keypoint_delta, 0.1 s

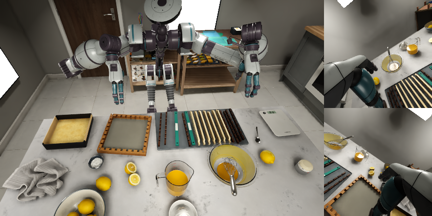R -220 619 760, 1 100 0, 11 0 -99, 119, tips 21 -14 152, 30 130 154, 6 130 155. L 415 558 746, 1 100 0, -10 0 99, 119, tips 22 14 152, 30 -130 154, 6 -130 154. Base. Camera 913, 0 70 72, 100 0 0

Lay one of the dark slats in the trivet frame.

R503500499499500500499500500 L503501499500501500500501500 B500500500
